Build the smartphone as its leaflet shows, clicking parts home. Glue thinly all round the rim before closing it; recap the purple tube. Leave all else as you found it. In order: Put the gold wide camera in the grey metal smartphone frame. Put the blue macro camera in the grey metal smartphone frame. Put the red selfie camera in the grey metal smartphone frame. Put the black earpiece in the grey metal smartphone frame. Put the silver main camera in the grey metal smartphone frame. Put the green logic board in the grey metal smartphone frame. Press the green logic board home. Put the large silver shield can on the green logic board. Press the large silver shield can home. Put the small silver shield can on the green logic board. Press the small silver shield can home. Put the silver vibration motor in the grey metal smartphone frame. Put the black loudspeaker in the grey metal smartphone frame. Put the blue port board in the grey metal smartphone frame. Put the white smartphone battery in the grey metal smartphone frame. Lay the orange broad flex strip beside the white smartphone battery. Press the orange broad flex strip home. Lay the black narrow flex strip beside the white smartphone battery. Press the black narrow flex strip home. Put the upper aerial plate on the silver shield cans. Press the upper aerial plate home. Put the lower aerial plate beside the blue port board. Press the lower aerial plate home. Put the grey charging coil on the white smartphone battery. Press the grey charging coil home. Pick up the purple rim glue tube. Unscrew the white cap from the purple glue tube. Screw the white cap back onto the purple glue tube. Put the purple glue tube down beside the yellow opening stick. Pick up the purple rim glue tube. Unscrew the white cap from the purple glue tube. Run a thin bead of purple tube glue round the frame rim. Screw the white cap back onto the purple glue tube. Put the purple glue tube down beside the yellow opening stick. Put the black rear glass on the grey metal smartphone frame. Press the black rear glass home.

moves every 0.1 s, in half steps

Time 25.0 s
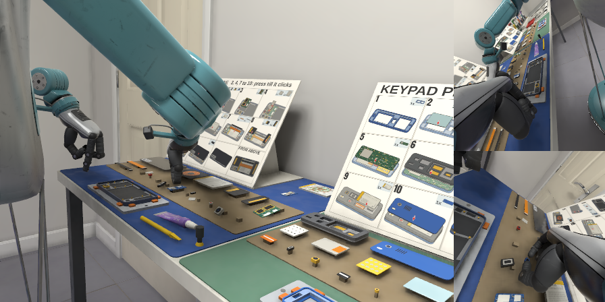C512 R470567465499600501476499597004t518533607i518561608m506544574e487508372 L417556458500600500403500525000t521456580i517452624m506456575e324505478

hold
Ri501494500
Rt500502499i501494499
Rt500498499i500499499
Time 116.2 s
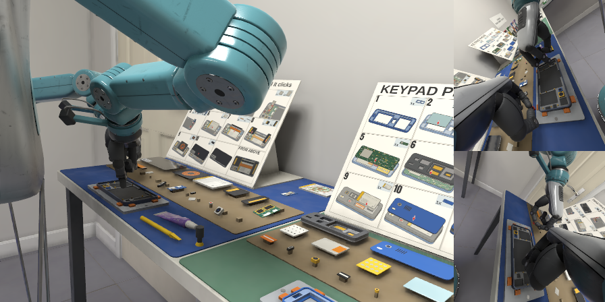C512 R449556427500600500493500600000t521544580i517547624m506544574e503498351 L439556460502600500409502542000t517464606i519446608m506456569e347512485

L490500479498536500500
L488500481498536500500
L488500481500538500500
L490504481500536500500
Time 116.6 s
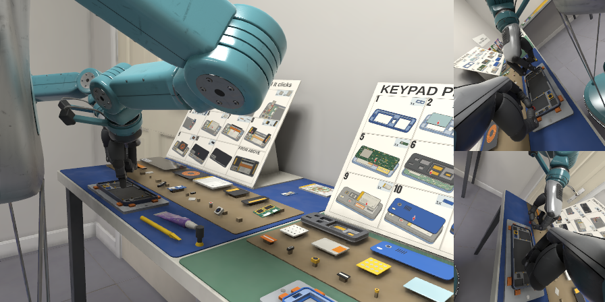C512 R449556427500600500493500600000t521544580i517547624m506544574e503498351 L437556456502600499424502565000t517463606i519446608m506456569e350510488

L492510483500530500500
L492520485500524500500
L495528490498514500500t501499500i501503499
L498532496
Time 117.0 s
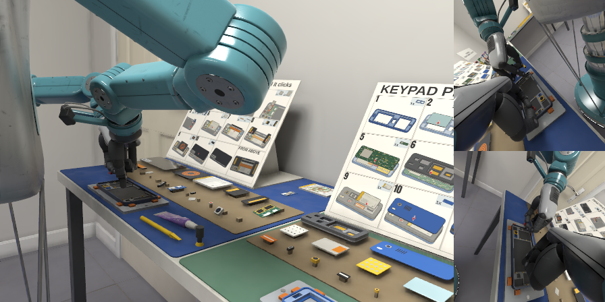C512 R449556427500600500493500600000t521544580i517547624m506544574e503498351 L436560453502600499436502577000t518464606i519446608m506457569e352510488

L500522500
L500510500502500500500
hold
hold
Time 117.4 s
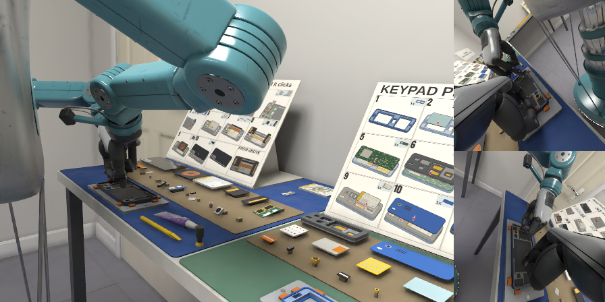C512 R449556427500600500493500600000t521544580i517547624m506544574e503498352 L436563453502600499437502577000t518464607i519446608m506457569e352511487

hold
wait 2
L500504500
L502508502
hold
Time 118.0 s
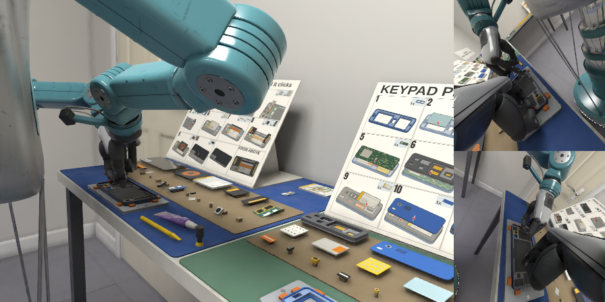C512 R449556427500600500493500600000t521544580i517547624m506544574e503498351 L436564453501600499436502577000t518464607i519446608m506457569e352511487

L500502500
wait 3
Li500501499
Lt500499500i500501500
Lt500501500i500499500
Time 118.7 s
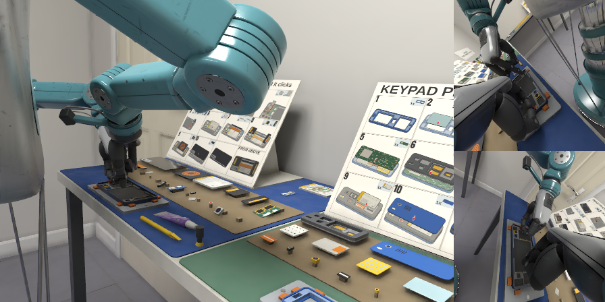C512 R449556427500600500493500600000t521544580i517547624m506544574e503498351 L436564453501600499436502577000t518464607i519446608m506457569e352512487

Lt500502500i500498500
Lt500503500i500497500
Li499494500m500500502
Lt500501500m500500504
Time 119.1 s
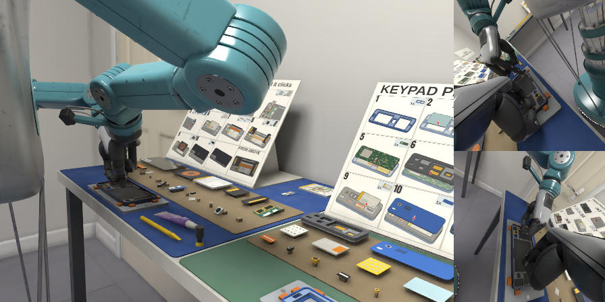C512 R449556427500600500493500600000t521544580i517547624m506544574e503498351 L436564453501600499436502577002t518467607i519443608m506457569e352512487

Lt500499500i499497500m500500504
hold
Lm500500502
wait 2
L500492500
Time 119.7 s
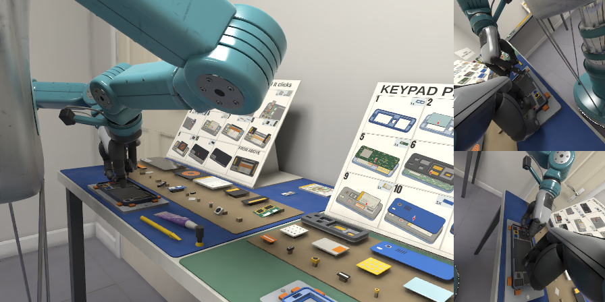C512 R449556427500600500493500600000t521544580i517547624m506544574e503498351 L436564453501600499436502577002t518466607i518440608m506457574e352512487

L500482500
L500472500
L500470500
L502476500
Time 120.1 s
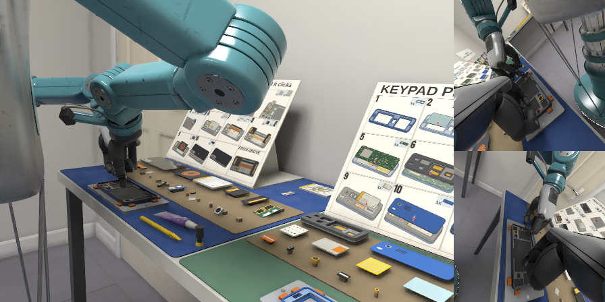C512 R449556427500600500493500600000t521544580i517547624m506544574e503498351 L436559453502600499437502577002t518466607i518440608m506457574e352510488

L500488500
hold
L500500500
hold
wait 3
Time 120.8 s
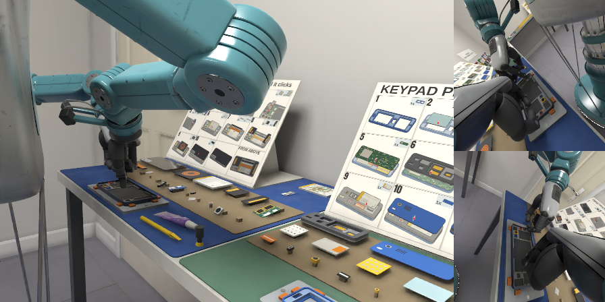C512 R449556427500600500493500600000t521544580i517547624m506544574e503498351 L436558453501600499436502577002t518466607i518440608m506457574e353510488

R517502506506498499500 L493498509500492500500
R536502514514498501500 L484496518500484500500
R555504522522496502500 L475492527500474502500
R567506529526494503500 L471490531500468502500
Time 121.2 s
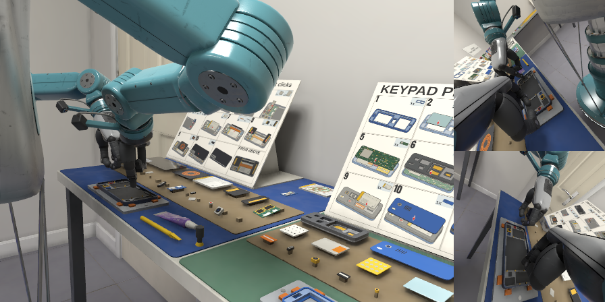C512 R456557430499600509492491599000t521544580i517547624m506544574e504497346 L433557456501600499429501570002t518466607i518440608m506457574e347508489

R578506534533494505500 L468490538500464502500
R584506533535494504500 L464490540500462500500
R584506533534494502500 L464488540500460500500
R580506534532494503500 L464490538500460502500
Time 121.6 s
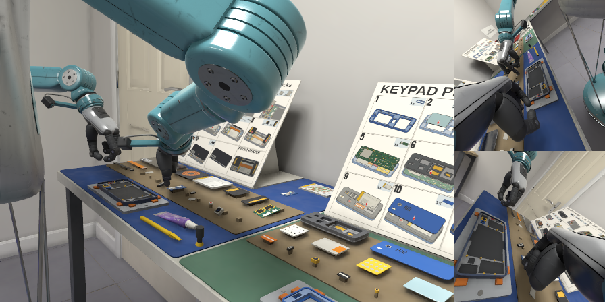C512 R472558438495595532488468594000t521544580i517547624m506544574e505496338 L425554464501600499412501548002t518466607i518440608m506457574e335500490

R567508529528494503500 L468492536500464502500
R554510520524496503500 L471496533500468502500
R532514513 L480508522500478500500
R513522507506500499500 L489522511
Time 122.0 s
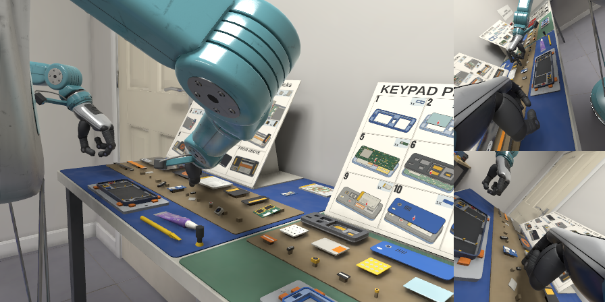C512 R484560444492588546486453587000t521544580i517547624m506544574e503499336 L420554470500600499404500527002t518466607i518440608m506457574e327493490

R502520504502500500500 L496520504502498500500
R500514500
R500508500
R500504500
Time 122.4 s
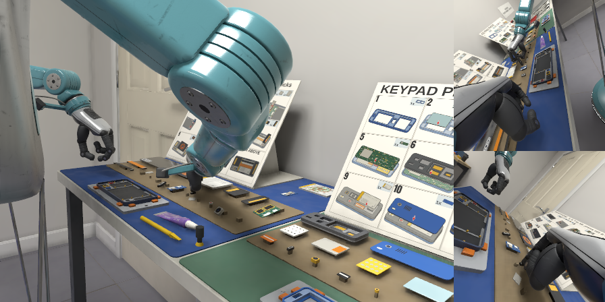C512 R484563444492588547486452587000t521544580i517547624m506544574e502502337 L419556471500600500404500526002t518466607i518440608m506457574e327494489

R504502502
R508502501
R508502503
R508502503
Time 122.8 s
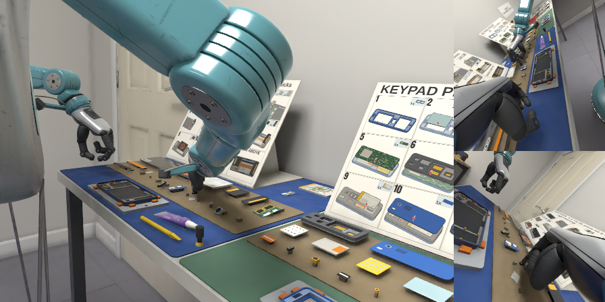C512 R485563445492588547486452587000t521544580i517547624m506544574e502501337 L419556471500600500404500526002t518466607i518440608m506457574e327494489

R508500503
R508500501i500502501
R506502501
hold
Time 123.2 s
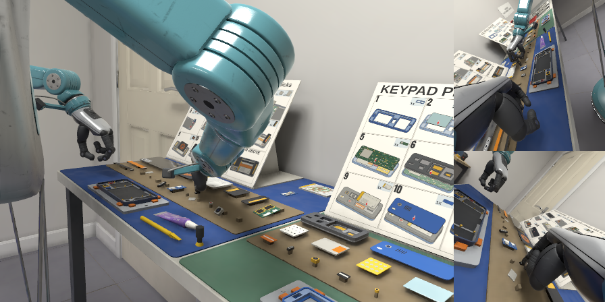C512 R487563445492588547486452587000t521544580i517548625m506544574e502500338 L419556471500600500404500526002t518466607i518440608m506457574e327494489

R500494502
R500486500
R494476499498500500500
R483472496494500499500i500499500
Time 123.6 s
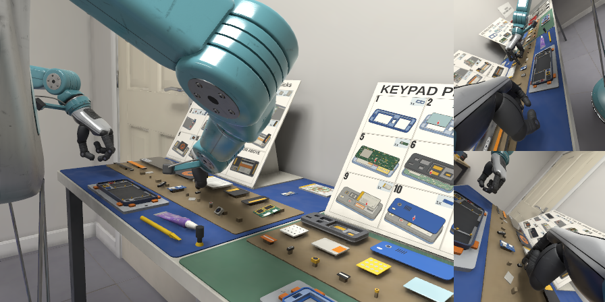C512 R486560445492588547486453587000t521544580i517549625m506544574e504499338 L419556471500600500404500526002t518466607i518440608m506457574e327494489

R461478492486502497500
R436488487476504499500e514476517
R420494482470506497500e511480529
R414494481467506495500e508484539
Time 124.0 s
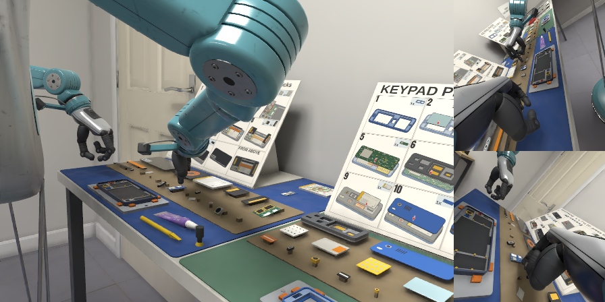C512 R475557442495594533488467593000t521544580i518547624m506544574e506494341 L419556471500600500404500526002t518466607i518440608m506457574e327494489

R413494479467506495500e501492550
R413494479468506497500e496498559
R422496480470506497500
R432496485474506497500
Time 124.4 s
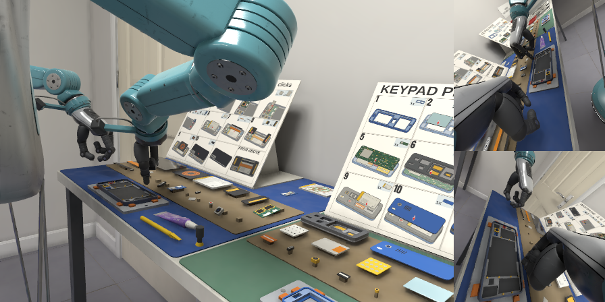C512 R457557436499599511491489599000t521544580i518547624m506544574e505494352 L419556471500600500404500526002t518466607i518440608m506457574e327494489

R449498489480504498500
R465498492486502499500
R481498496492500499500
R494500499
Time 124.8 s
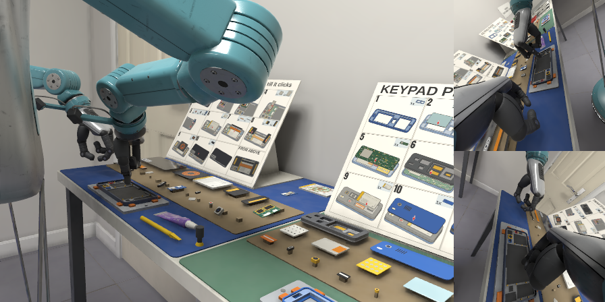C512 R449556434500600500493500600000t521544580i518547624m506544574e503495359 L419556471500600500404500526002t518466607i518440608m506457574e327494489

hold
hold
hold
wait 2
L519500492500504500500i500501500
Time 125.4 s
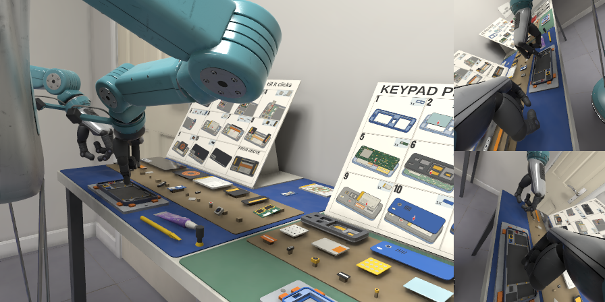C512 R449556434500600500493500600000t521544580i518547624m506544574e503495359 L419556471500600500404500526002t518466607i518440608m506457574e327494489

L545498483500510500500
L570498475500516500500
R500500500500502502500 L585498469500520500500
L597498464500522500500
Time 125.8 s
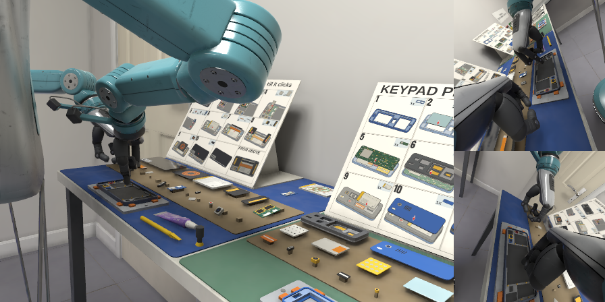C512 R449556434500600500494500600000t521544580i518547624m506544574e503495359 L432556466500600500407500536002t518466607i518441608m506457574e340506488

R500500500500500500500 L603496461498524498500
L603496461498524498500
L603498461500524498500
L603498461500524498500
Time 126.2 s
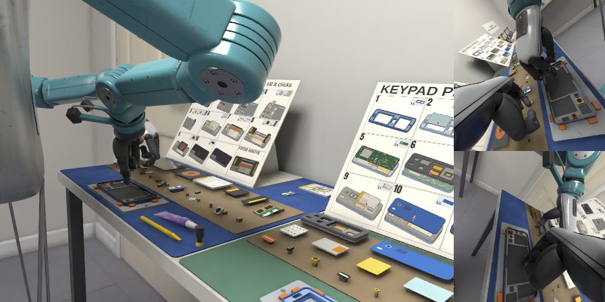C512 R449556434500600500494500600000t521544580i518547624m506544574e503495359 L453556458500600499414501552002t518466607i518441608m506457574e364514486

L603498461500524498500
L601498461500522500500
L599498462500522500500
L595500464500522498500
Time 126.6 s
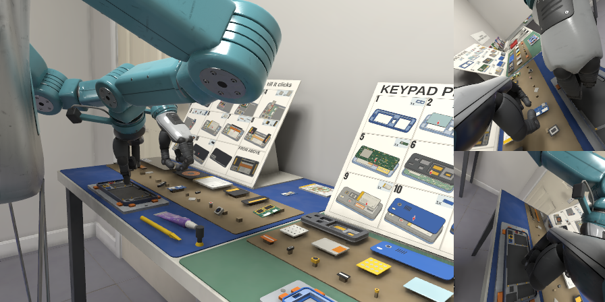C512 R449556434500600500494500600000t521544580i518547624m506544574e503495359 L475555450500600499425501566002t518466607i518441608m506457574e388513480

L581506469500520498500
L550518483
L519528494502504498500
L502524500
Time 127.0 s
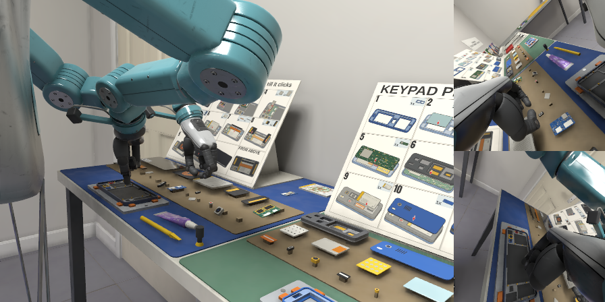C512 R449556434500600500494500600000t521544580i518547624m506544574e503495359 L486559446500600499431501573002t518466607i518441608m506457574e401511474

L500510500
hold
hold
hold
hold
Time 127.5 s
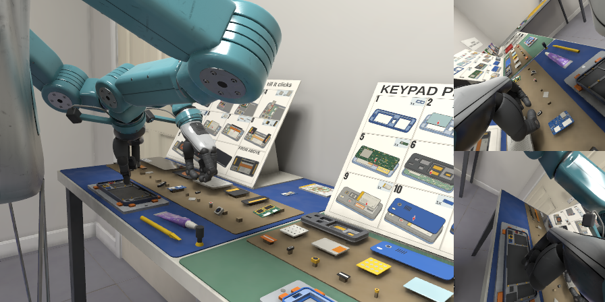C512 R449556434500600500494500600000t521544580i518547624m506544574e503495359 L486560446501600499431501573002t518466607i518441608m506457574e401511474

hold
L500516500
L500530500
L500534500
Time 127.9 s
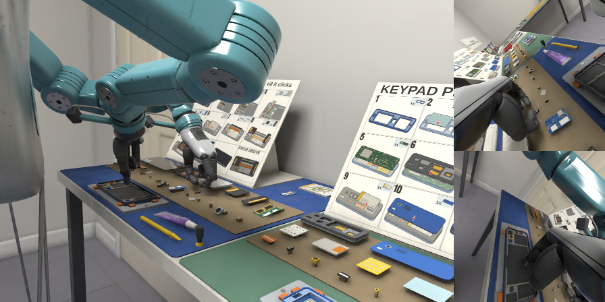C512 R449556434500600500494500600000t521544580i518547624m506544574e503495359 L486564446501600499431501573002t518466607i518441608m506457574e401512473

L500528502
L500518502
hold
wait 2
Lt500496500i501505500
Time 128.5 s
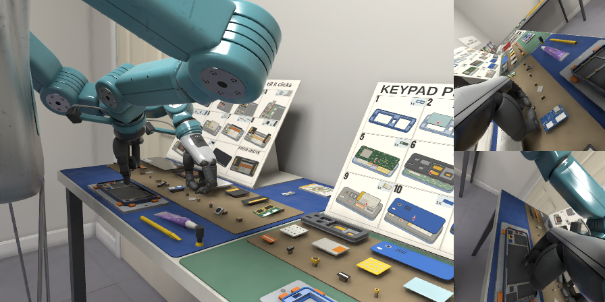C512 R449556434500600500494500600000t521544580i518547624m506544574e503495359 L486567447501600499431501573002t518466607i518441608m506457574e401513472

hold
Li500505500
Lt499498500i500505500
Lt500503500i500501500
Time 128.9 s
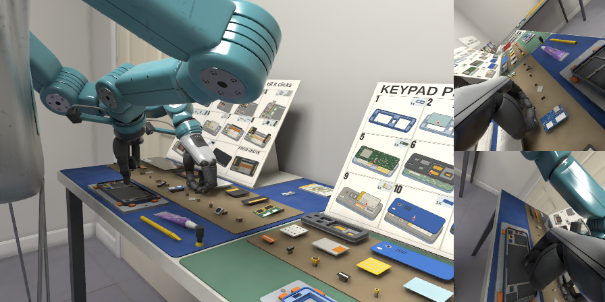C512 R449556434500600500494500600000t521544580i518547624m506544574e503495359 L486567447501600499431501573000t518462607i519446609m506457574e401513472

Lt500501498i501502498m500500499
Lt500500498m500500497
Lt500497499i500503499
Lm500500497
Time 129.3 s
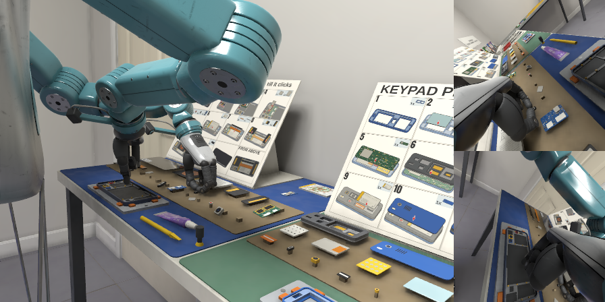C512 R449556434500600500494500600000t521544580i518547624m506544574e503495359 L486567447501600499431501572000t518463605i519448607m506457571e401513472

Lm500500497
hold
Li500501499
Lt500498499i500502499
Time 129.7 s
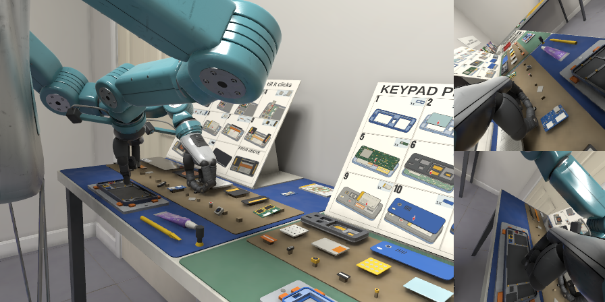C512 R449556434500600500494500600000t521544580i518547624m506544574e503495359 L486567447501600499431501572000t518462606i519449607m506457569e401513472

Lm500499499
Li500501500
Li500501500m500500499
hold
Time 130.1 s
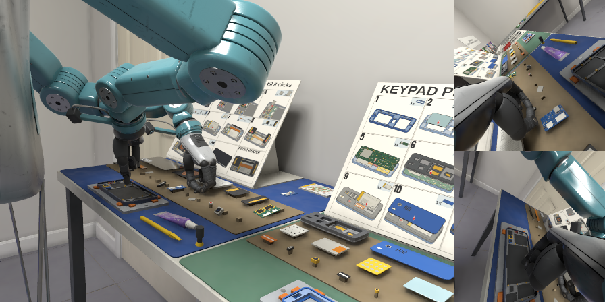C512 R449556434500600500494500600000t521544580i518547624m506544574e503495359 L486567447501600499431501572000t518461606i519449607m506456568e401513472

hold
hold
L500498500m500500501
hold
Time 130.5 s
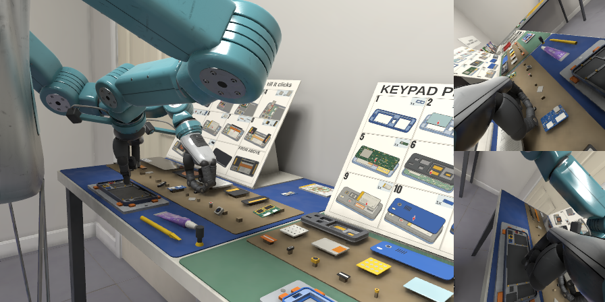C512 R449556434500600500494500600000t521544580i518547624m506544574e503495359 L486567447501600499431501573000t518461606i519449607m507456568e401513472

L500498500
L500498500
L500498500
L500498500
hold
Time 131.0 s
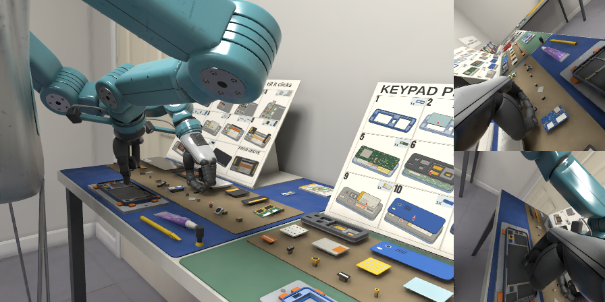C512 R449556434500600500494500600000t521544580i518547624m506544574e503495359 L486566446501600499431501572000t518461606i519449607m507456568e401513472

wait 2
Lt500499500
Lt500501500i500497500m500500502
Lt500503500i499493500m500500505
Lt500504500i499492500m500500505
Lm500501503
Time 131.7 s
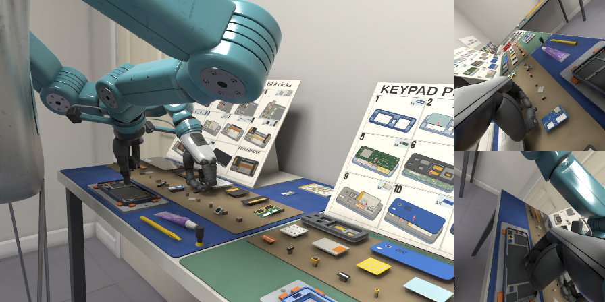C512 R449556434500600500494500600000t521544580i518547624m506544574e503495359 L486566447501600499431501572000t518464606i519444607m507456572e401513472

Lm500500502
hold
hold
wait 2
L500492500
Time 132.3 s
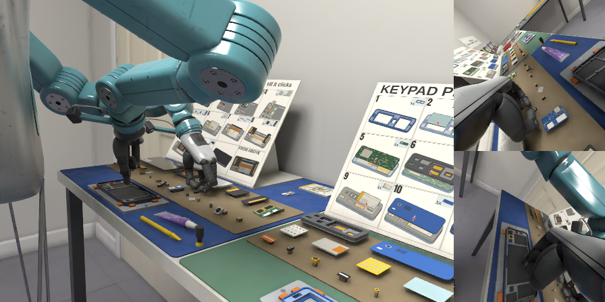C512 R449556434500600500494500600000t521544580i518547624m506544574e503495359 L486566446501600499431501572002t518465606i518441608m507457574e401513472

L500478500498498500500
L500470500
L500472500
L500480500
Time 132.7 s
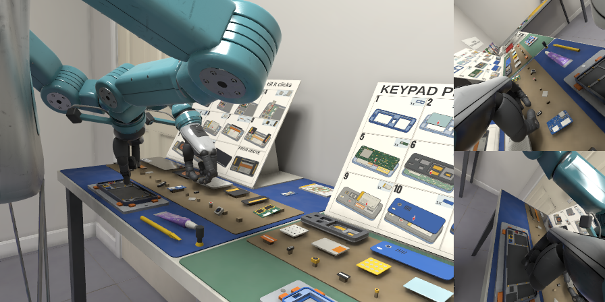C512 R449556434500600500494500600000t521544580i518547624m506544574e503495359 L486561446501600498430502572002t518465606i518441608m507457574e401512473

hold
L502496500
hold
hold
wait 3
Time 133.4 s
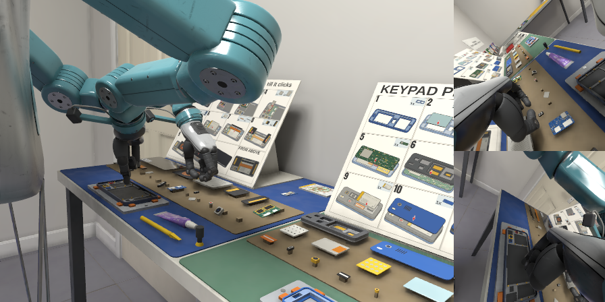C512 R449556434500600500494500600000t521544580i518547624m506544574e503495359 L487560446501600498430502572002t518465606i518441608m507457574e401511474

L496516502502504500500
L494530503502508500500
L496536500
L498530500
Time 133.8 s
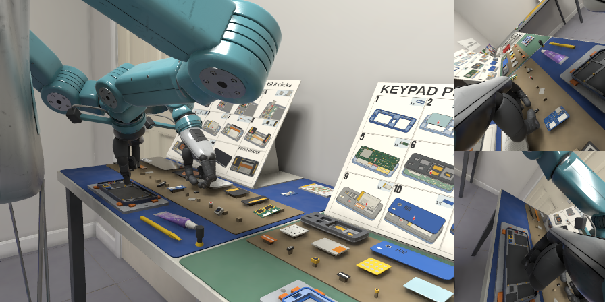C512 R449556434500600500494500600000t521544580i518547624m506544574e503495359 L486565447501600499433501574002t518465606i518441608m507457574e401512472

L498518500
hold
L500502500
hold
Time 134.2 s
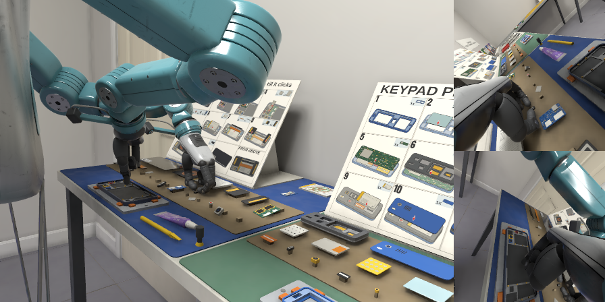C512 R449556434500600500494500600000t521544580i518547624m506544574e503495359 L486567447501600499433501574002t518465606i518441608m507457574e401513472

hold
Lt500495500i500505500
hold
hold
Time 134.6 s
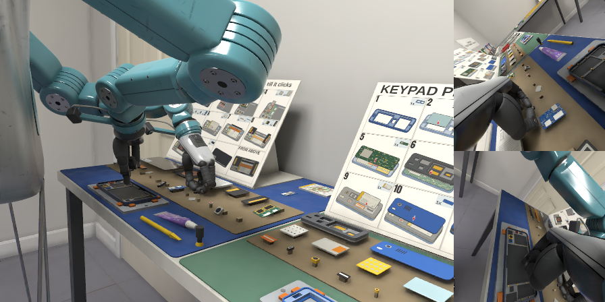C512 R449556434500600500494500600000t521544580i518547624m506544574e503495359 L486567447501600499433501574000t518462606i519444608m507457574e401513472

Li501505500
Lt500502500i500501499
Lt500501499i500502498m500500497
Lt500498498i500503498
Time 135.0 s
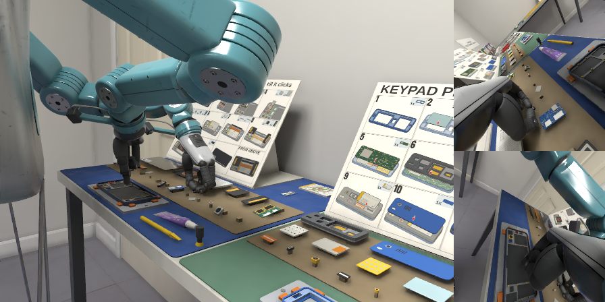C512 R449556434500600500494500600000t521544580i518547624m506544574e503495359 L486567447501600499433501574000t517463606i519446607m507456573e401513472

Lt500498499m500500497
Lm500500497
hold
Lm500500498
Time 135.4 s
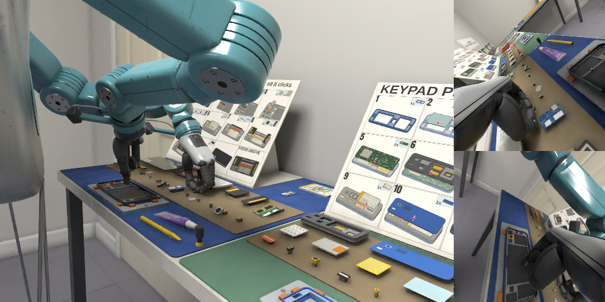C512 R449556434500600500494500600000t521544580i518547624m506544574e503495359 L486567447501600499433501574000t517463606i519446608m507456569e401513472

R502500498 L500496500
R509500489 L500478500
R520500476 L496460502
R527498465e518482462 L475450507500502498500
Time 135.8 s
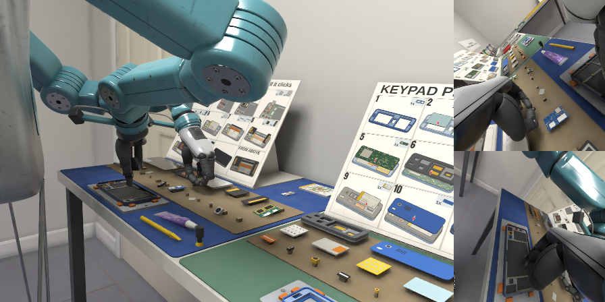C512 R452556431500600500494500600000t521544580i518547624m506544574e504495356 L485562447501600499433501574000t517463606i519446608m507456569e400512473

R530500461 L449450509
R527500467 L421470514500502500500
R520500476 L403490518498504502500
R511500487 L396500521498504502500
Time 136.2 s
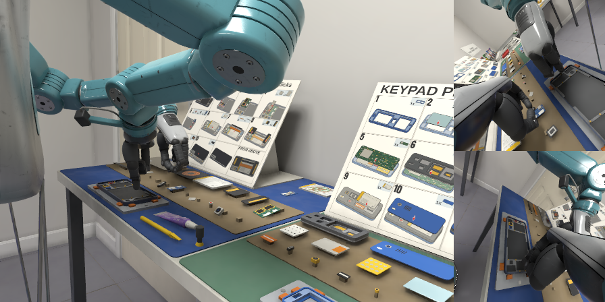C512 R457556424500600500494500600000t521544580i518547624m506544574e507492348 L468556450502600499435502576000t517463606i519446608m507456569e386513481

R504500496 L396502523
L396502521500504500500
L398504521
L409512518
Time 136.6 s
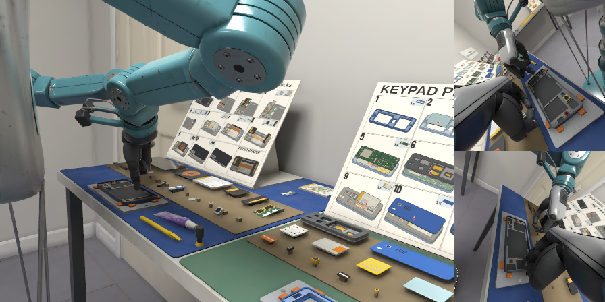C512 R457556424500600500494500600000t521544580i518547624m506544574e507491347 L447557454502600499436502577000t517463606i519446608m507456569e365513487

L425522514498502502500
L457532509
L484534504
L498524500
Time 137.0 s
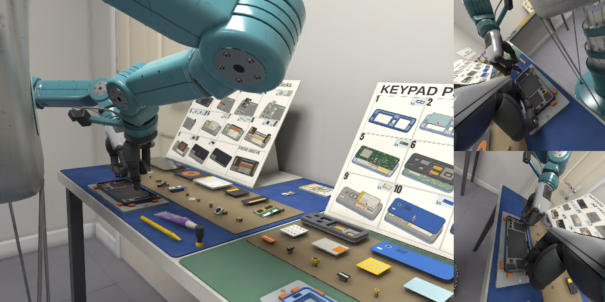C512 R457556424500600500494500600000t521544580i518547624m506544574e507491347 L439563456502600498437502577000t517463606i519446608m507456569e355511487

hold
hold
R498500502
R489500513
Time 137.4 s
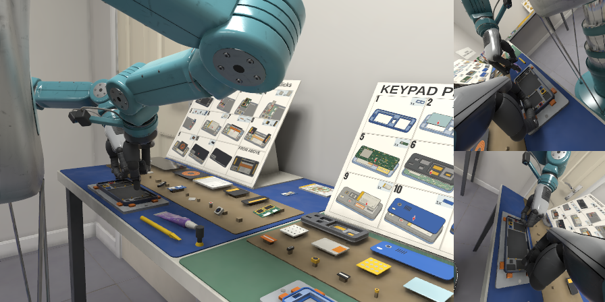C512 R457556425500600500494500600000t521544580i518547624m506544574e507491347 L439563455501600498437502577000t517463606i519446608m507456569e355512487

R480500524
R477500529
R481500526
R490500515
